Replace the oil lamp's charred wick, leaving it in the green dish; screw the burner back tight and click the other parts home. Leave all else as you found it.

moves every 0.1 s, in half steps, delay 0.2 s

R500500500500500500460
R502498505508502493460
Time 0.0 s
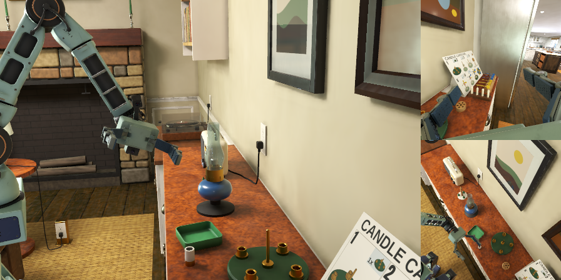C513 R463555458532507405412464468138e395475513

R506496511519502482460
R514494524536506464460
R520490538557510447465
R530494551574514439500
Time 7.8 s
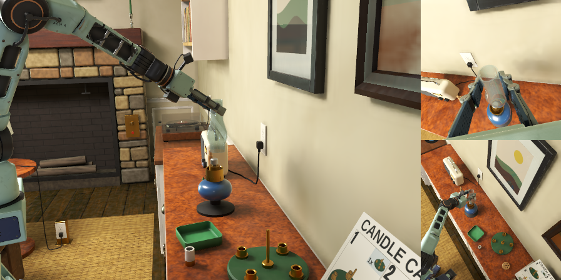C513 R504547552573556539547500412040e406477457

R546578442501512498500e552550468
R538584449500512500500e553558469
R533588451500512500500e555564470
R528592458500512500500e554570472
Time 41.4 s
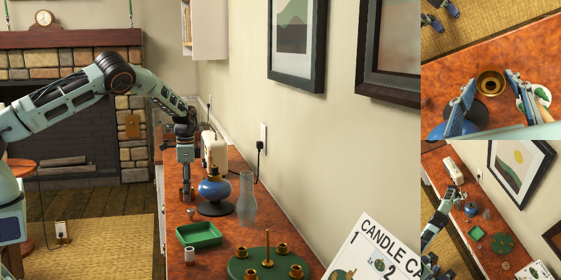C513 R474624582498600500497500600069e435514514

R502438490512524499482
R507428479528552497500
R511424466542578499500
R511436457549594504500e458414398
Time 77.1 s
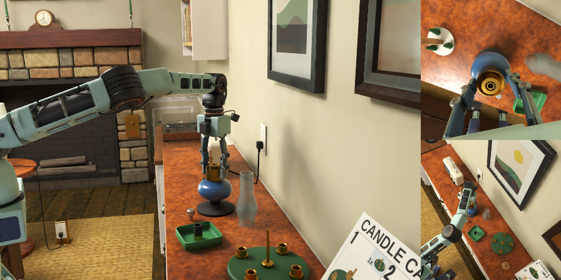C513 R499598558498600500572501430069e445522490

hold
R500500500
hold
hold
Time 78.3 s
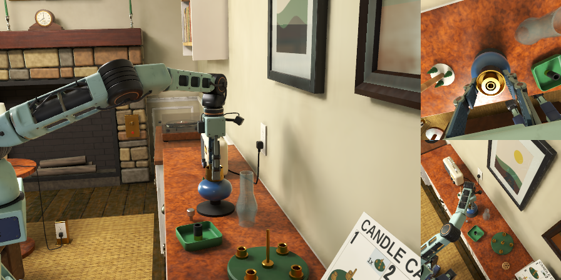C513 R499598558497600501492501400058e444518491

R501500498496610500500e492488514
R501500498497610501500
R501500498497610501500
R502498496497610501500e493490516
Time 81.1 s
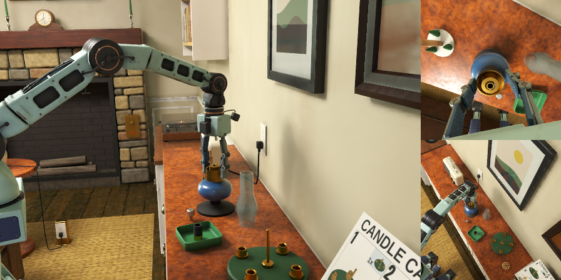C513 R499599558498600500570501428069e429503513

R500502500500422500500
R500502500500406500500e513506480
R500500500501404503500
R500500500501406503500
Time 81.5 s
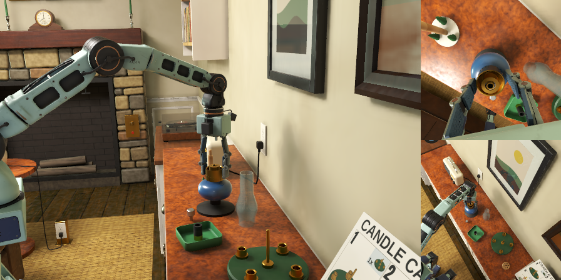C513 R499599558498600499592502462069e431504510

R500500500500412500477
R498502499500444500500
hold
R500500500
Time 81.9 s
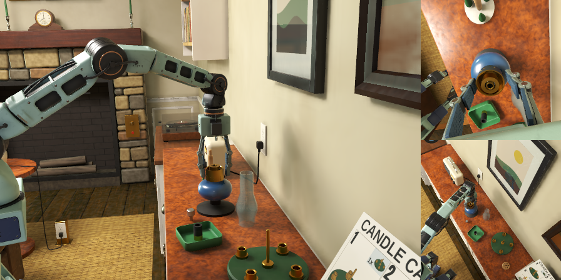C513 R499599558498600499596502527066e432505508

hold
hold
R500500500500492500500
R500500500500450500500
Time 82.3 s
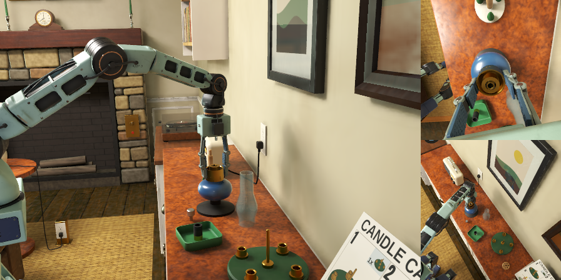C513 R499599558498600499595502530057e432505508

R500500500502414501500
R500500500501438503500
R500500500500478500500
hold
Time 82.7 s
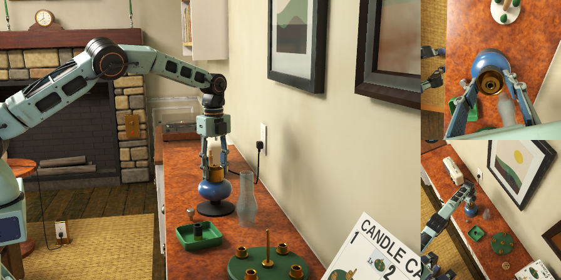C513 R499599558498600500575502566057e434505506

hold
R500500500500518500500e503502497
R500500500500536500500
R500500500500542500500
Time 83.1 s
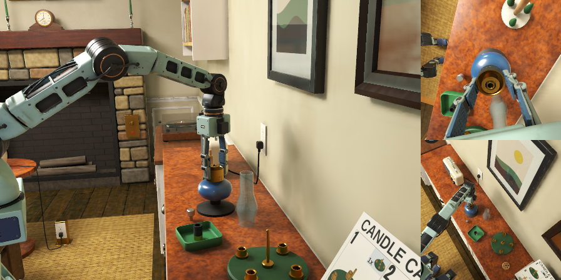C513 R499599558498600500574502567057e434505505

R500500500500540500500
R500500500500540500500
R500500500500542500500
R500500500500540500500
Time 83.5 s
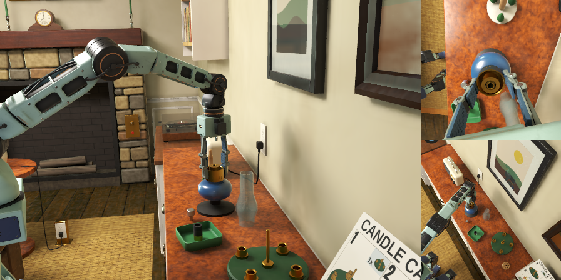C513 R499599558498600500591502542057e433505507

R500500500500540500500
R500500500498542499500
R500500500498540499500
R500498500500530500500
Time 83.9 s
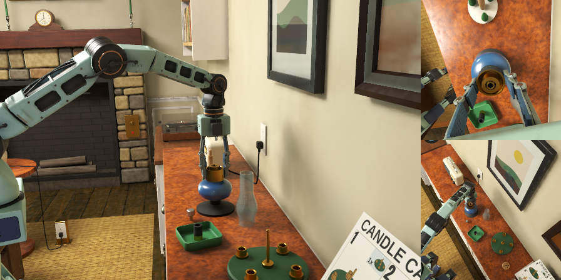C513 R499599558498600500599502512057e432504509

R502498501500520500500
R502498501500516500500
R500500500500496500500
hold
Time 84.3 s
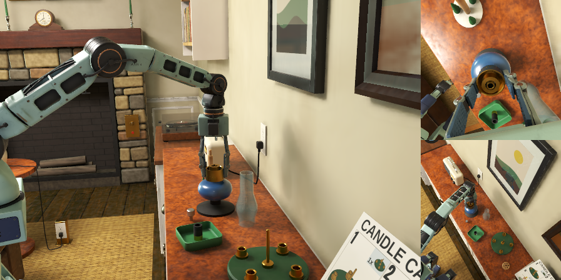C513 R499599558498600500600502491057e431504510

R500500500500494500500
hold
hold
R500500500500498500511
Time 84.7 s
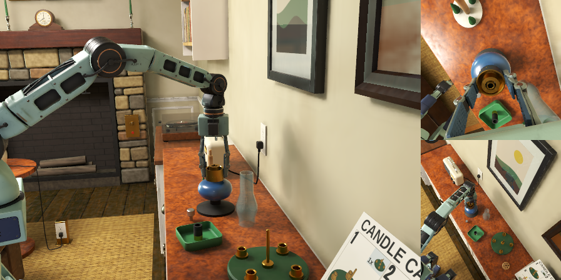C513 R499599558498600500600502494057e431504509

hold
hold
hold
R500494500
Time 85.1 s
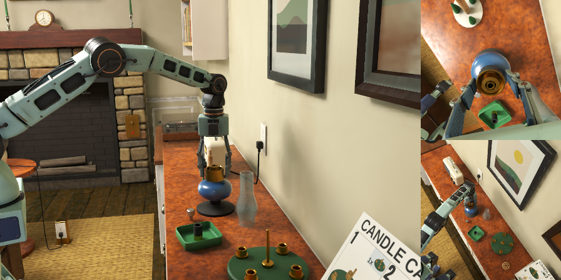C513 R499599558498600500600502495069e431504509

R500482500
R498466499
R496452498503502497500
R492444494508506493483
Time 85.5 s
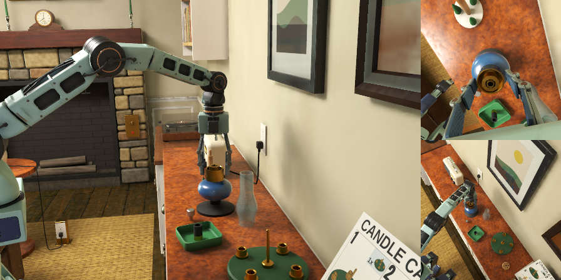C513 R499595558498600500600502495068e430502509

R477446483517512486500
R464464473525520483500
R453498463532530482500
R448532464539540482500
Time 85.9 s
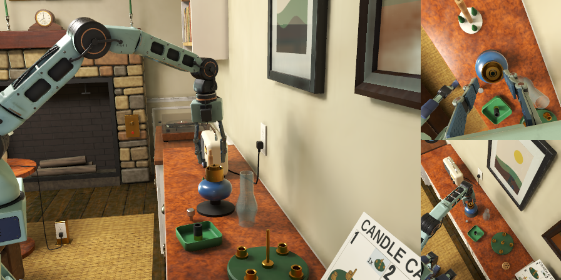C513 R494585555508599511599494485051e420486500

R448550464545554483500
R450554464547562479500
R456550467541560472500
R460546471533554471500
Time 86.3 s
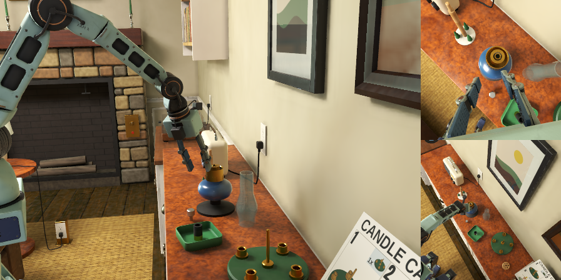C513 R483594547532588534584491446051e405474487

R461550469529552474500e519512502
R464556468527550475500e549532522
R465564471524550480500
R467562470520546485500
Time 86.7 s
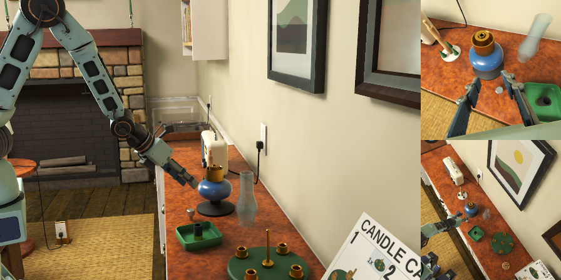C513 R474605541563570534553493416051e409476486

R478544477511532490500
R487526485505520494500
R494512493
hold
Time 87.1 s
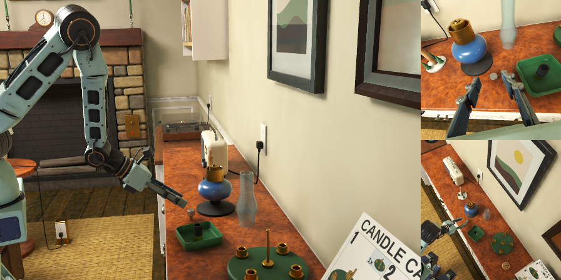C513 R469615535576561522529499404051e423488493

hold
hold
hold
R508508501
R517518501
